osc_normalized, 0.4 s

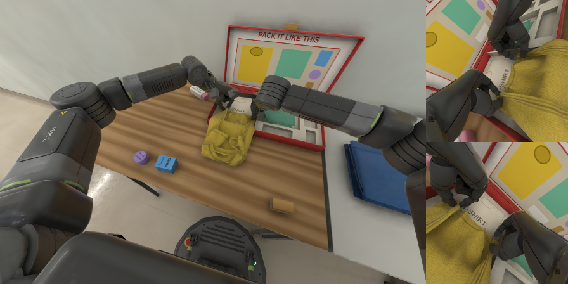R 591 -27 22, 3 1 -100, 100 4 3, 8, tips 16 31 124, 15 64 126, 6 44 74, -10 40 66, -21 39 60. L 613 95 20, 2 -3 -100, -65 76 -4, 0, tips 16 -40 123, 16 -57 124, 6 -44 67, -10 -40 59, -21 -40 53. Base. Camera 147 20 455, 53 16 -83, 24 -97 -4

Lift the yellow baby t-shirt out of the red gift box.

[-0.001, 0.002, -0.006, 0.003, -0.001, 0.012, 0.87, 0.002, 0.029, -0.007, 0.004, -0.023, -0.002, 0.000, 0.000, 0.000, 0.000, 0.000, 0.000, 0.000, 0.000, 0.000, 0.003, -0.002, -0.003, 0.000, 0.000, 0.000, 0.93, 0.000, 0.021, 0.008, 0.002, -0.012, 0.006, 0.001, -0.007, 0.027, -0.005, -0.007, 0.028, -0.004, 0.000, 0.016, 0.000, 0.000, 0.000]
